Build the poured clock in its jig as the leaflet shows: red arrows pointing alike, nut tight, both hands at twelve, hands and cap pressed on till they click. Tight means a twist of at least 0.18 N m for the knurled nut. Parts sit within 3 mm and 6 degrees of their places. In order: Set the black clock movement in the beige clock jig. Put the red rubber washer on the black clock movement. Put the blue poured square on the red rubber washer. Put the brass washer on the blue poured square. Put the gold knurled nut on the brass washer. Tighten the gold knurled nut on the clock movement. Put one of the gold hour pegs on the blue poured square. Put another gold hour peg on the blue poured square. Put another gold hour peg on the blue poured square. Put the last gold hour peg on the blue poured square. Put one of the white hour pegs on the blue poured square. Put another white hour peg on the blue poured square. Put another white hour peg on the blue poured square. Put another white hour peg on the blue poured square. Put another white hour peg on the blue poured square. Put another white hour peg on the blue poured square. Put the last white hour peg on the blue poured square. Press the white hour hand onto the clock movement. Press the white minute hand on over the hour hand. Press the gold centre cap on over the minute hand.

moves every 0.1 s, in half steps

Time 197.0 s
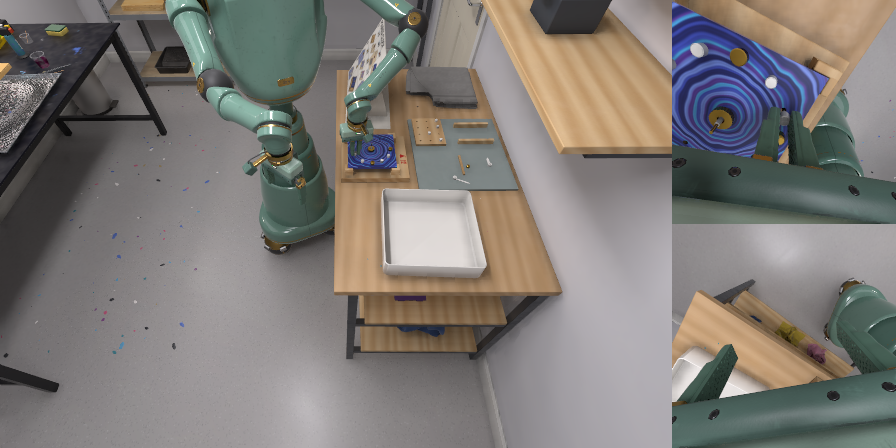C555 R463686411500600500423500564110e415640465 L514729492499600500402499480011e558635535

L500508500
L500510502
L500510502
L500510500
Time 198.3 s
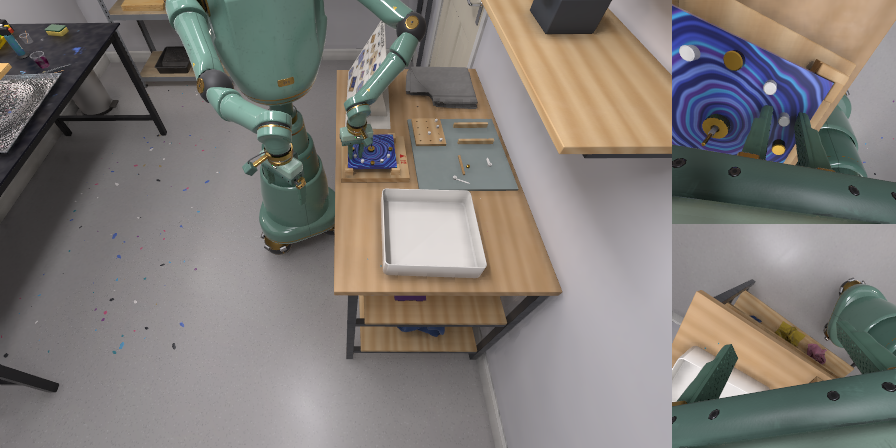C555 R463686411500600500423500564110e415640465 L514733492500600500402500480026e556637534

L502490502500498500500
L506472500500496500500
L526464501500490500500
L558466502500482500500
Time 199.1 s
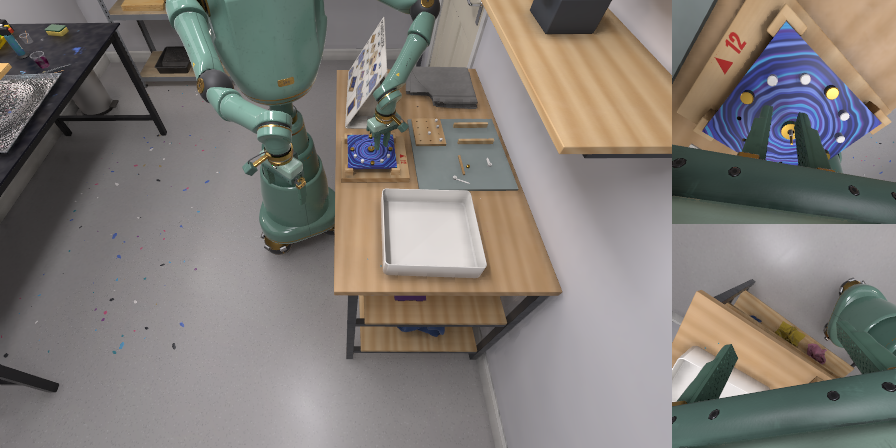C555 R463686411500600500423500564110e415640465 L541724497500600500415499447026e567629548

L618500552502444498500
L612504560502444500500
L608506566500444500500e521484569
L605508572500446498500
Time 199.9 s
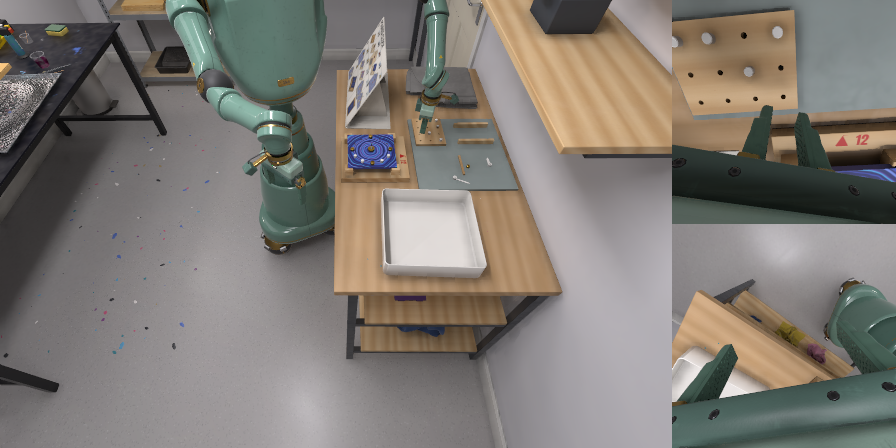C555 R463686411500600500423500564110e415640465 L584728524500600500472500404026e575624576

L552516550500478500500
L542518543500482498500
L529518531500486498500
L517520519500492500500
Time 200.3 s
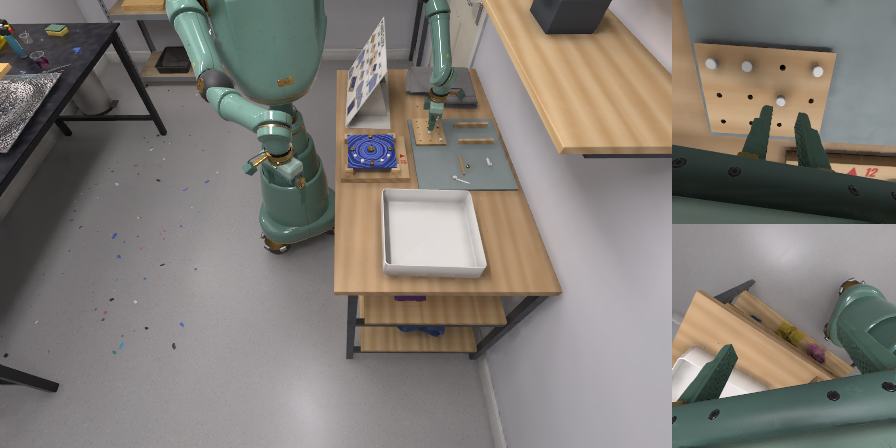C555 R463686411500600500423500564110e415640465 L592732532500600499484499401026e574625581

L506516508
L502508502
hold
hold
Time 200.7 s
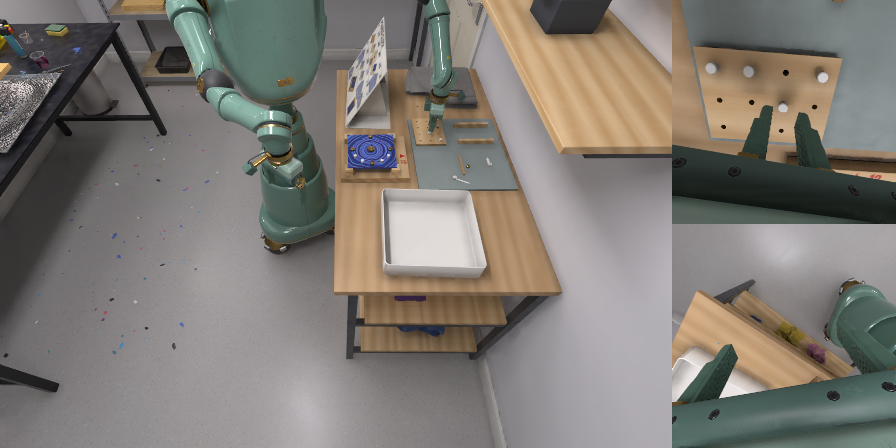C555 R463686411500600500423500564110e415640465 L592734533500600500485500401026e574627580

L498512502
L500524502
L500528500
L500524500
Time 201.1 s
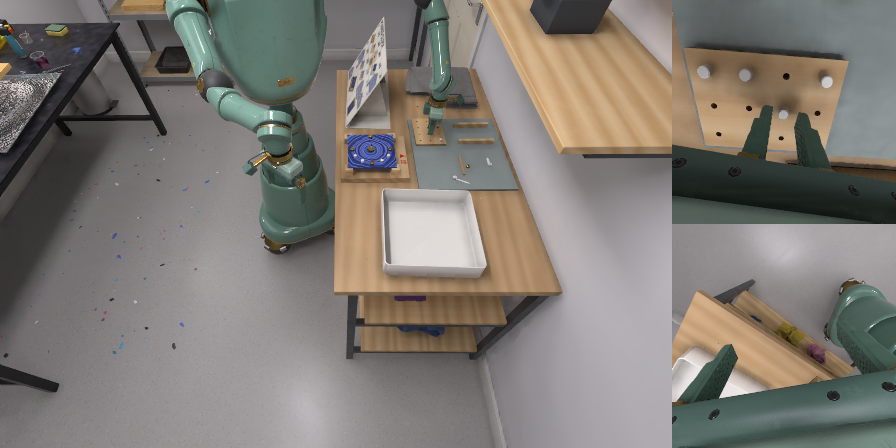C555 R463686411500600500423500564110e415640465 L592739533500600500485500401026e574629578

L498520502
L498514500500498500500
L500508500
hold
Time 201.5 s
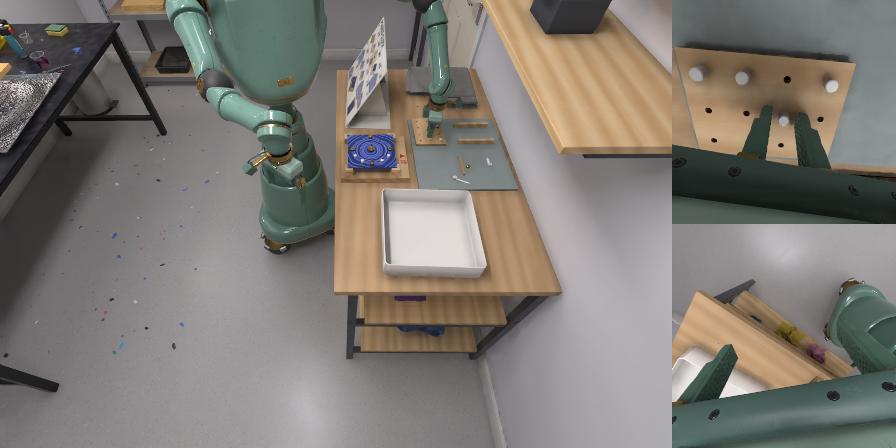C555 R463686411500600500423500564110e415640465 L592742533500600500486500401026e573631576

hold
hold
L498498500500500500480
Le502494492
hold
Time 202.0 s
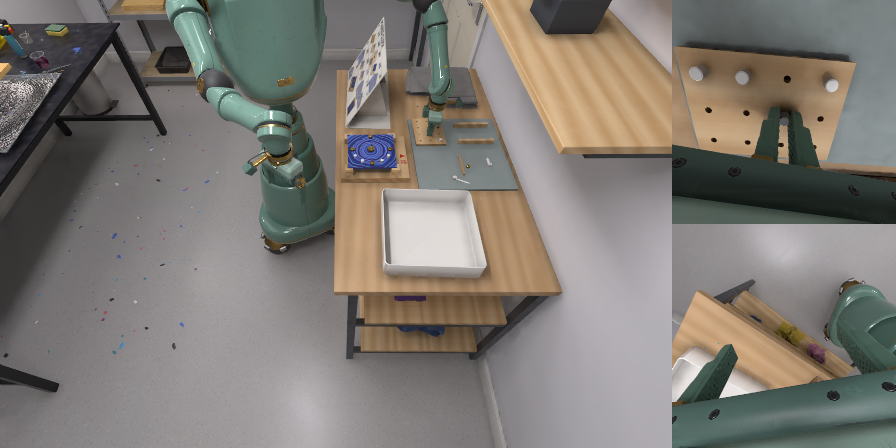C555 R463686411500600500423500564110e415640465 L592742533500600500486500401011e573631576

hold
L500492500500502500500
L498478500
L484466497500508500500
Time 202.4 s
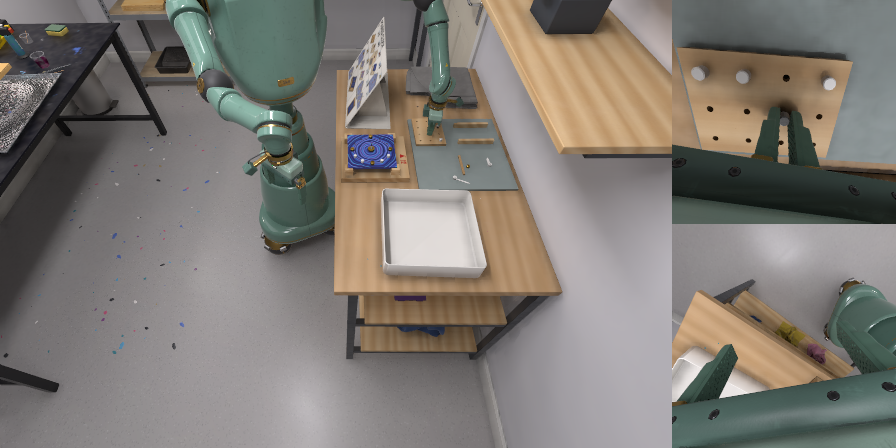C555 R463686411500600500423500564110e415640465 L592740533500600500485500401011e574629576

L460464491500518500500
L433466484500528500500
L413470479500540500500
L397472474500552500500
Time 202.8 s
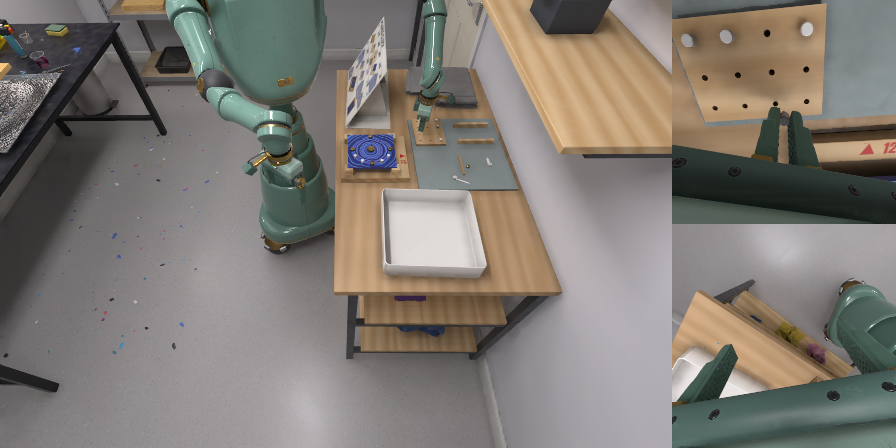C555 R463686411500600500423500564110e415640465 L579733529501600500465500406011e575625580

L383474468500564502500
L375474463500570502500
L377476462500572502500e496504448
L377480462500572502500
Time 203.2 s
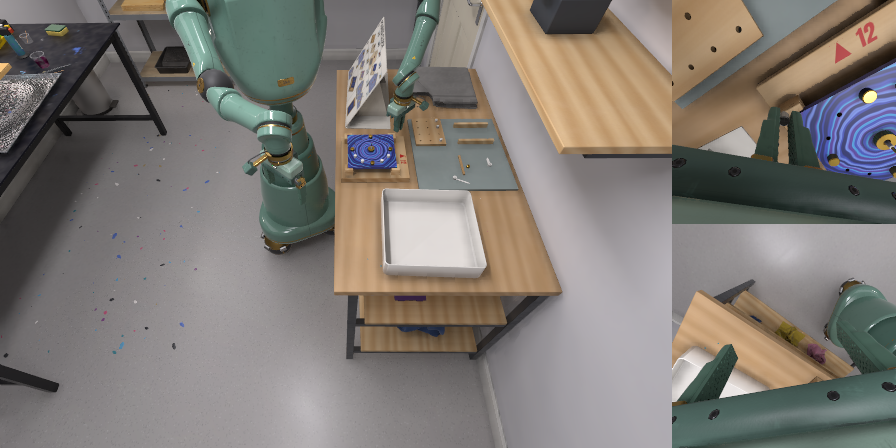C555 R463686411500600500423500564110e415640465 L554727522501600500424500435011e574625573

L383482464500568502500
L389486468500560502500
L401490470500550500500
L411494473500542500500
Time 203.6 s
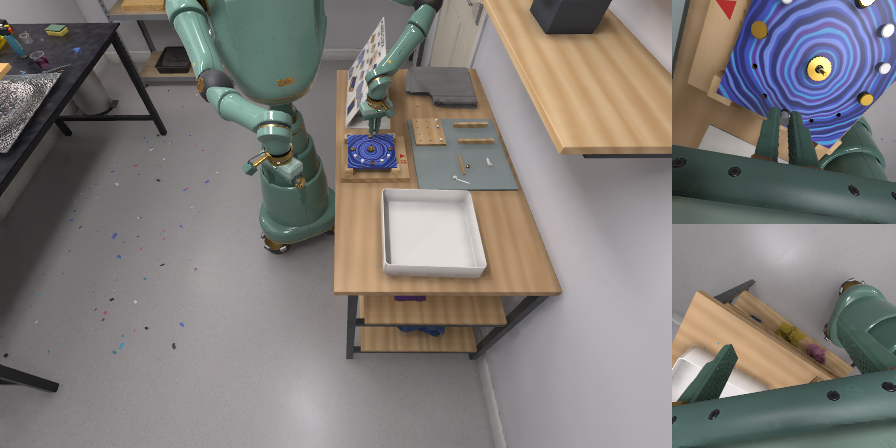C555 R463686411500600500423500564110e415640465 L530724515501600500403501474011e571628558

L423500477500534502500
L433506480500526502500
L449512486500518502500
L466518491500512500500
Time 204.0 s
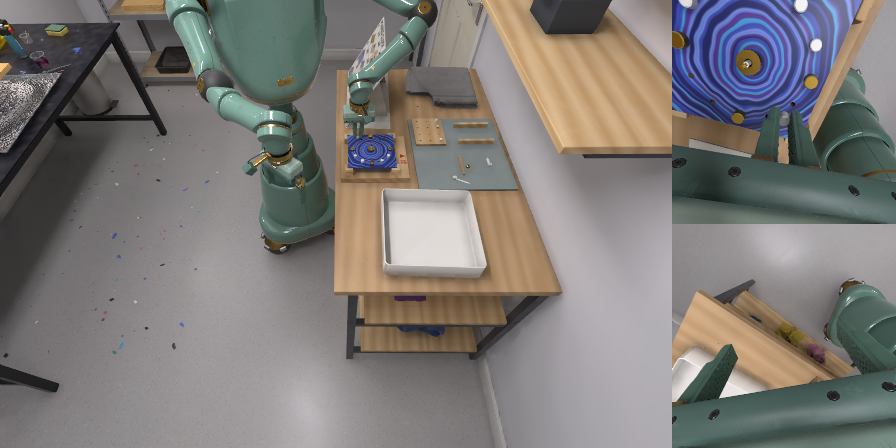C555 R463686411500600500423500564110e415640465 L516726510500600500400500494011e566632547

L484520497500506500500
L496516500
L500508502
hold
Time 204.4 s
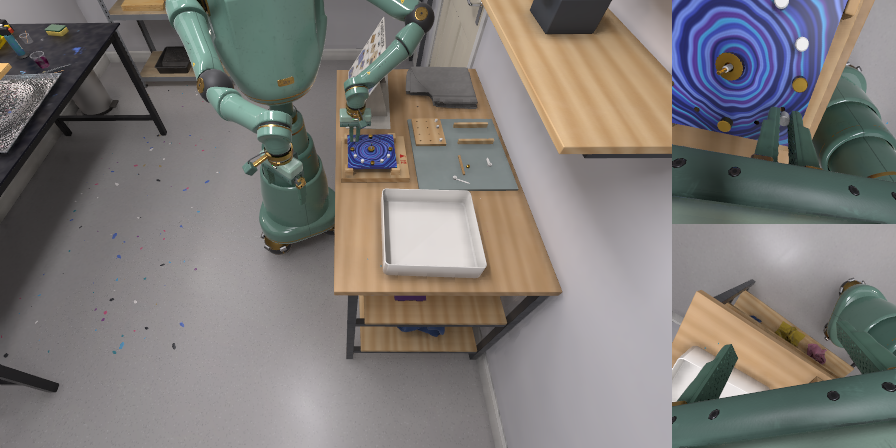C555 R463686411500600500423500564110e415640465 L514729510500600501400500497011e564635545

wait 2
L500500500
L502504500
L502508500
L500510500
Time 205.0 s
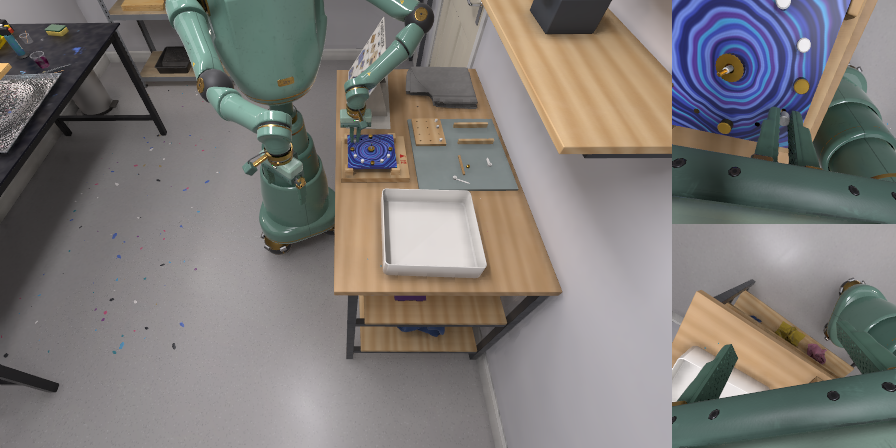C555 R463686411500600500423500564110e415640465 L515730510500600501400500497011e564635545

L498510500
L498510502
L500510502
L500512500
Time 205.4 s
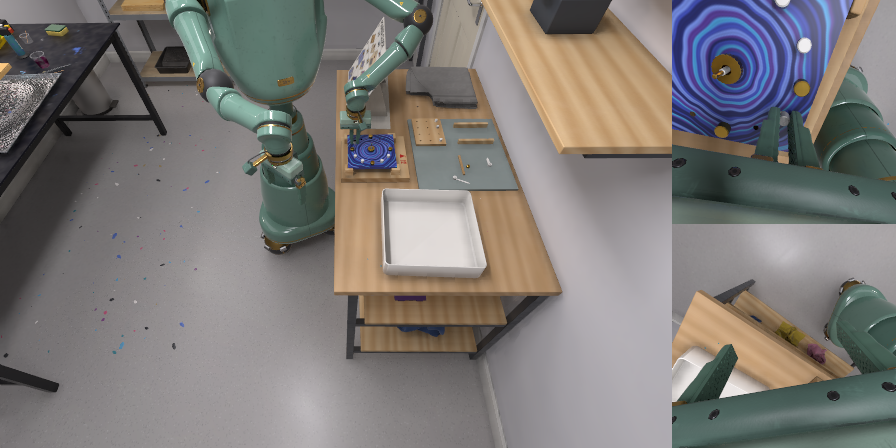C555 R463686411500600500423500564110e415640465 L514732510500600500400500497011e563636545

L500500500
hold
hold
hold
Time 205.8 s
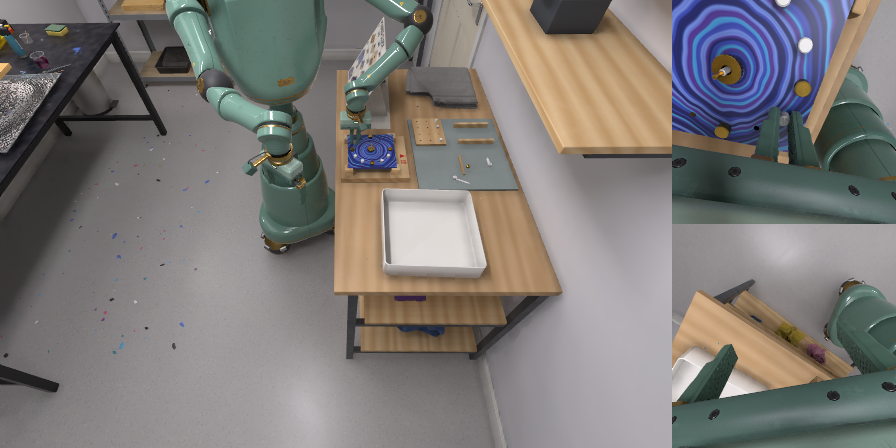C555 R463686411500600500423500564110e415640465 L515732510500600501400500497011e563636545

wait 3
L500498500
hold
L500498502
hold
L500504500
L500508500
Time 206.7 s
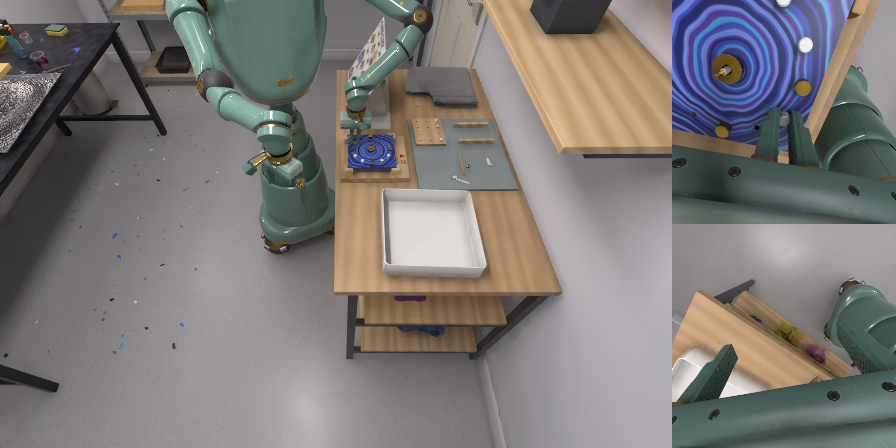C555 R463686411500600500423500564110e415640465 L515732510500600500400500497011e563637545

L500510502
L500510502
L498508500
hold
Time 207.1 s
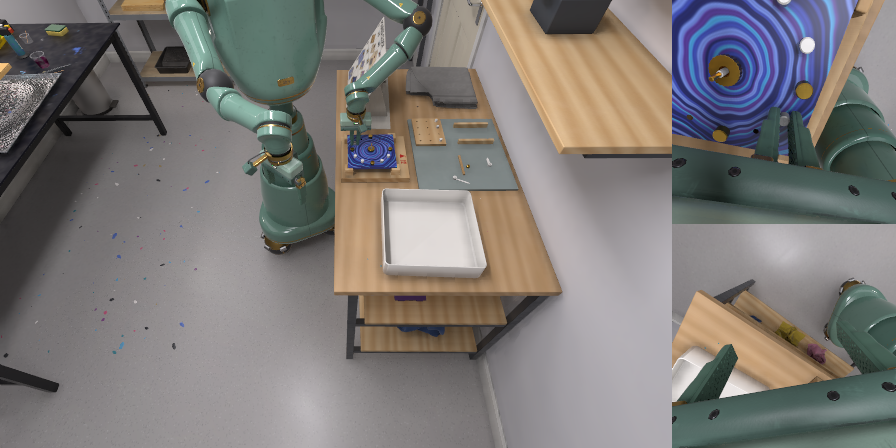C555 R463686411500600500423500564110e415640465 L515734510500600500400500497011e563637545

hold
L500500500
hold
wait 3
L500500500500500500515
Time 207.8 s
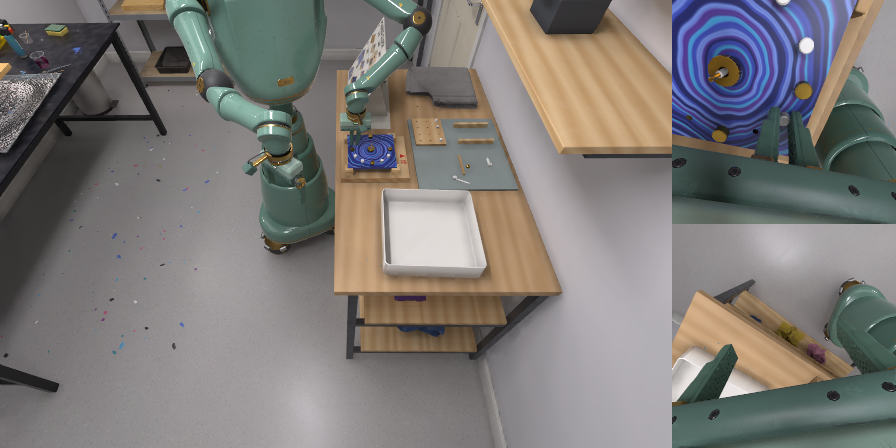C555 R463686411500600500423500564110e415640465 L515734510500600501400500497011e563638545

hold
hold
hold
L500490502
L504476502500496500500
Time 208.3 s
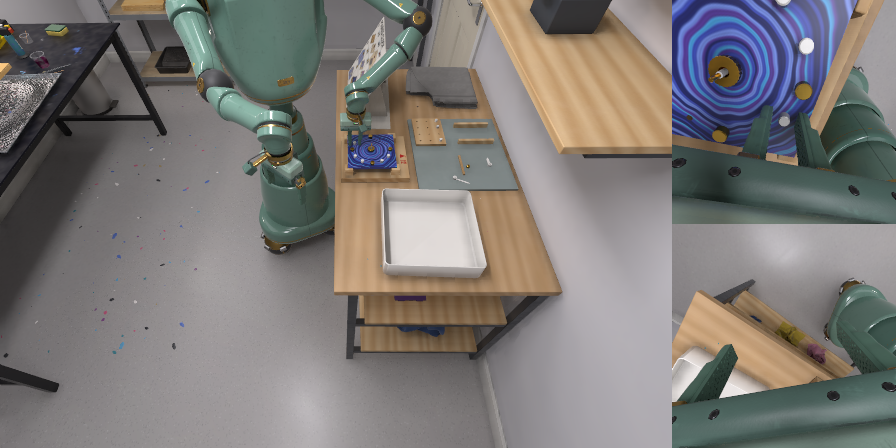C555 R463686411500600500423500564110e415640465 L515733510500600501400500497026e563637545

L524466503498488500500
L554466506500476500500
L584474511500462500500
L609486516500450500500
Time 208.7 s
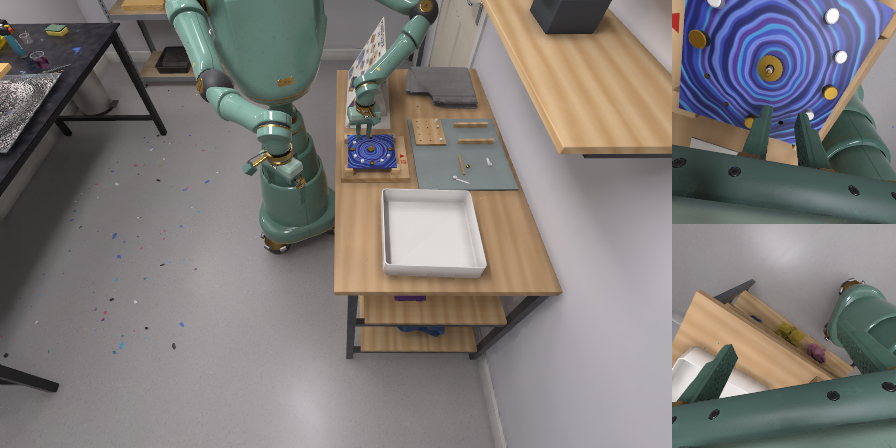C555 R463686411500600500423500564110e415640465 L525726511500600500402500480026e569631553

L621496518500440498500
L623500518500434498500
L621504518500430500500
L623506520502428500500
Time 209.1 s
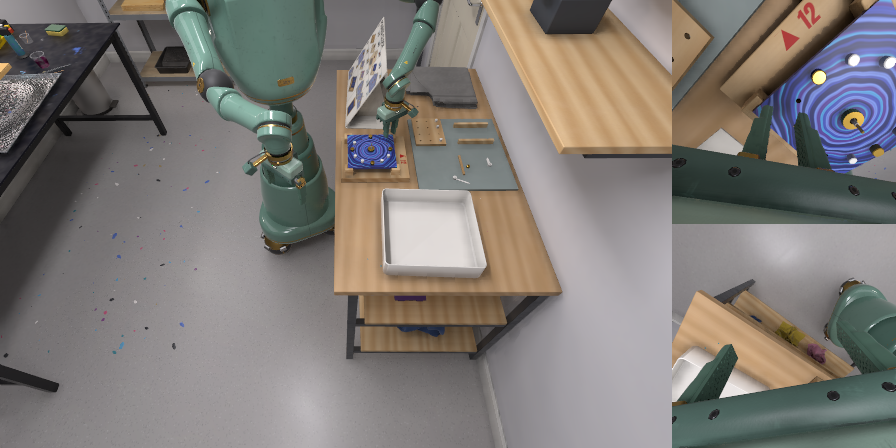C555 R463686411500600500423500564110e415640465 L551726515500600500422500437026e573627568

L621506520502430498500
L621506518500430498500
L617508518500434498500
L613506518500442498500e500498504
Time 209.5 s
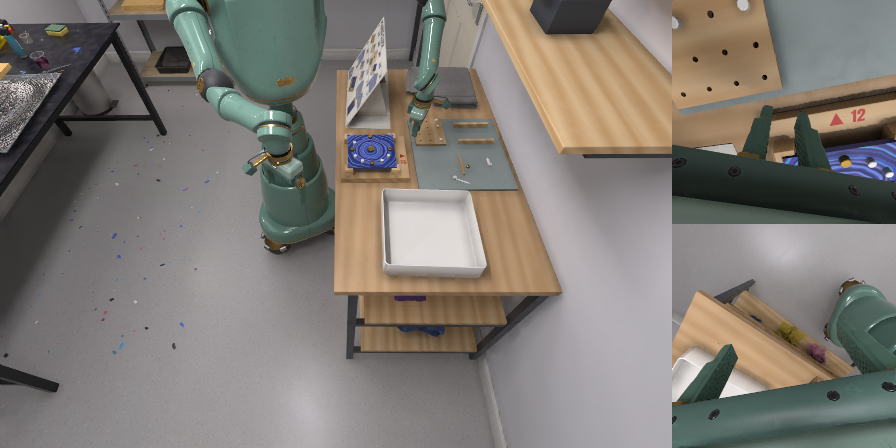C555 R463686411500600500423500564110e415640465 L577728518499600500463500407026e574626574

L601506516500450498500e500500494
L589506513500460498500
L574510511500470498500
L558514510500476498500
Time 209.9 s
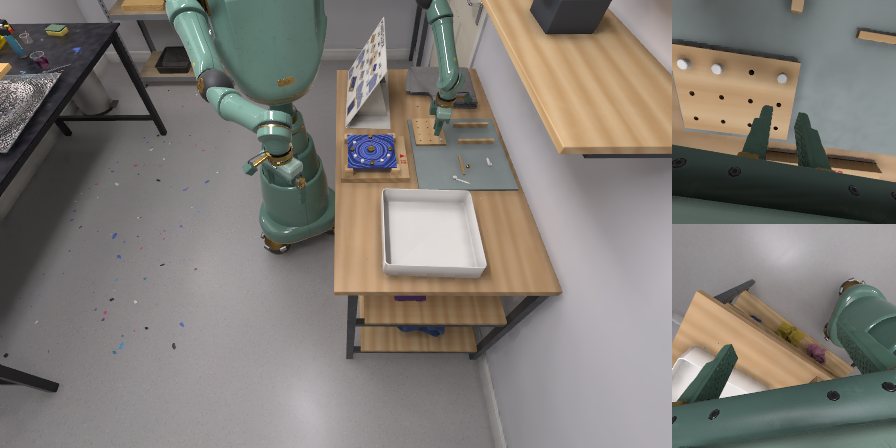C555 R463686411500600500423500564110e415640465 L595729521500600500491500400026e574627572

L540520509500484500500
L522522503500490500500
L508518502500494498500
hold
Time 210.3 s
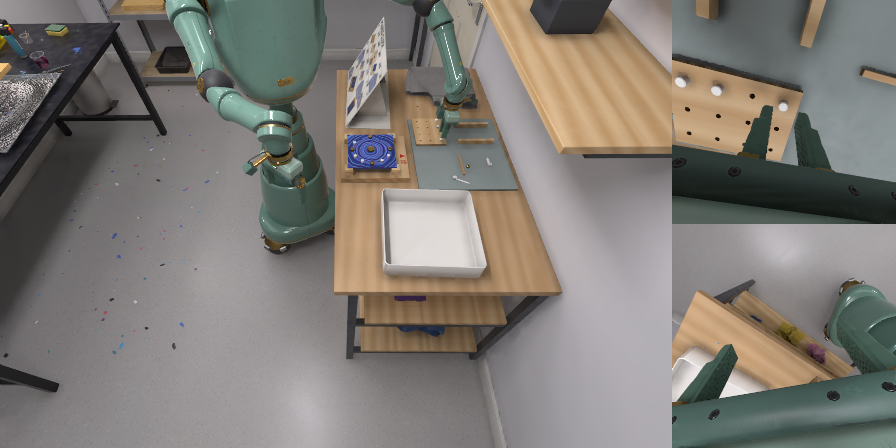C555 R463686411500600500423500564110e415640465 L602734522499600500503500400026e572631569

hold
hold
hold
L500512500
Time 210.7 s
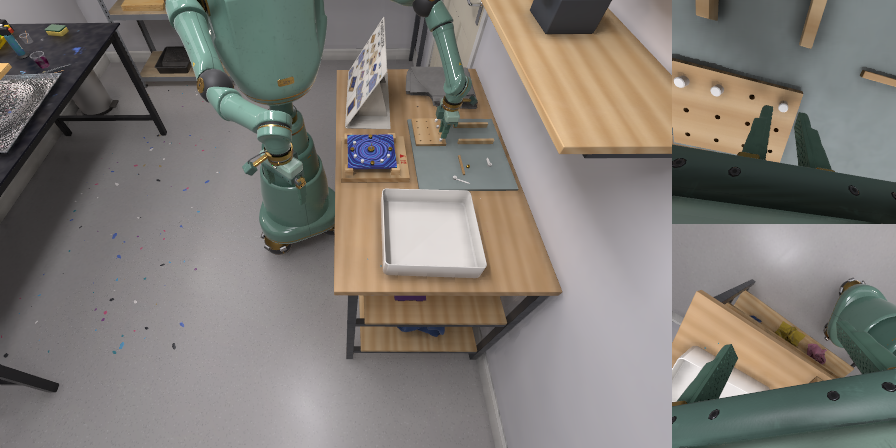C555 R463686411500600500423500564110e415640465 L602734522500600500503500400026e572631569

L500524500
L498528500
L498526500
L498522502
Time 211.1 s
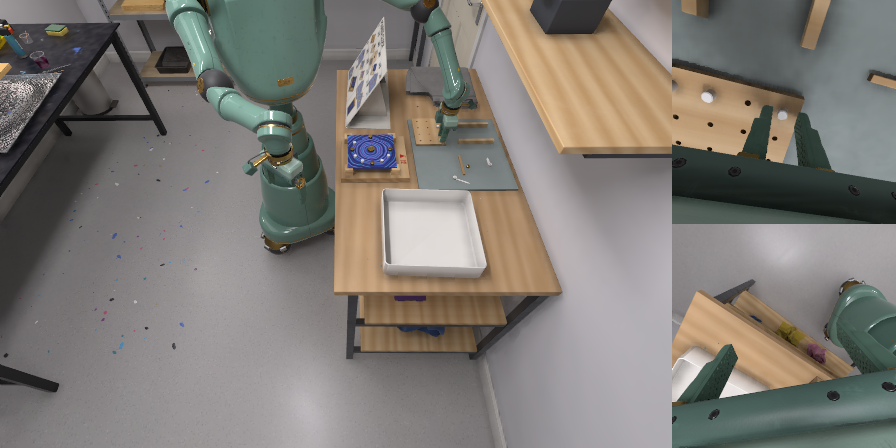C555 R463686411500600500423500564110e415640465 L602739522500600500503500400026e571636566

L498516500
hold
hold
hold
